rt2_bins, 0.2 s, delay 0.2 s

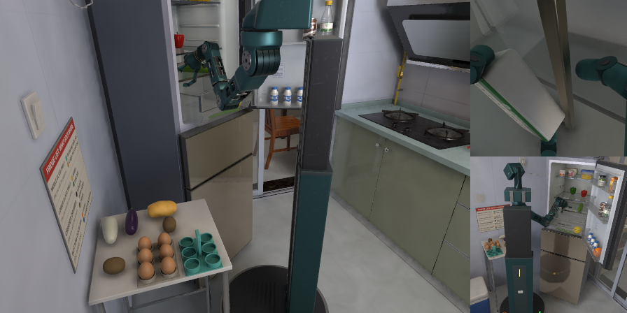R 516 -445 1252, 68 1 -73, -34 89 -31, 92, tips 0 -63 152, 32 19 151, -54 31 152. Base. Camera 16 1031 1529, 14 -90 -42, -99 -14 -2

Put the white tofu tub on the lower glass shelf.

0 128 128 128 128 128 128 80 128 127 128 129 129 128 126 129 128 128 128 128
